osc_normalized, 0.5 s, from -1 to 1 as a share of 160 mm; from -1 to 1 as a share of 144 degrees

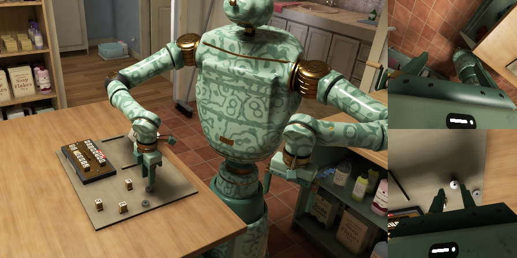R 440 -137 65, -1 0 -100, 35 94 -1, 38. L 396 323 182, 0 0 -100, 0 -100 0, 110. Base. Camera 1166 506 799, -73 -47 -49, -56 83 4

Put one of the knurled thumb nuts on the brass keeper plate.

[0.003, 0.024, -0.036, -0.001, 0.001, 0.007, 0.32, 0.000, 0.000, 0.000, 0.000, 0.000, 0.000, -1.00, 0.000, 0.000, 0.000]
